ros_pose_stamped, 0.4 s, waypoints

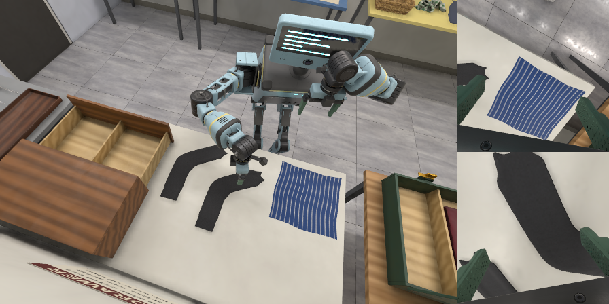R 587 -261 114, -6 0 -100, 100 5 -6, 110. L 430 15 341, 0 0 -100, 0 100 0, 110. Base. Camera 1005 -335 969, -51 2 -86, -4 100 5
right_pose: {position: {x: 0.5872, y: -0.2611, z: 0.1143}, orientation: {x: -0.690, y: -0.723, z: 0.021, w: 0.021}}
right_gripper: {position: 0.1100}
left_pose: {position: {x: 0.4304, y: 0.0151, z: 0.3413}, orientation: {x: 0.001, y: 1.000, z: -0.001, w: 0.001}}
left_gripper: {position: 0.1100}
base: {forward: 0.0000, left: 0.0000, turn_left: 0.000}

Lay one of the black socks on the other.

right_pose: {position: {x: 0.5882, y: -0.2616, z: 0.1136}, orientation: {x: -0.690, y: -0.723, z: 0.021, w: 0.022}}
left_pose: {position: {x: 0.4316, y: 0.0145, z: 0.3409}, orientation: {x: 0.001, y: 1.000, z: 0.000, w: 0.000}}
base: {forward: 0.0720, left: -0.0644, turn_left: -0.097}
